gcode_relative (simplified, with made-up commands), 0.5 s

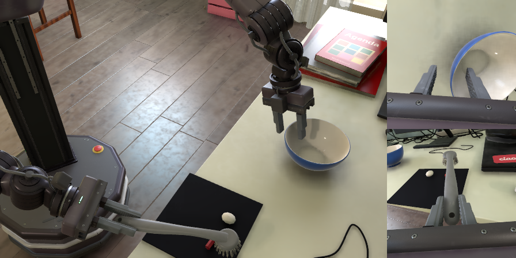R 693 108 819, 60 74 -31, 76 -64 -7, 24. L 635 546 822, 27 10 -96, 90 32 29, 50. Camera 1112 22 1474, -63 34 -70, 47 88 0

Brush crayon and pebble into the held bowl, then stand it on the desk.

T1 G91 G1 X0.0 Y-0.1 Z0.0 A0.0 B0.0 C0.0 S0.0
T2 G91 G1 X0.2 Y0.2 Z-0.1 A-0.1 B0.1 C0.0 S1.6
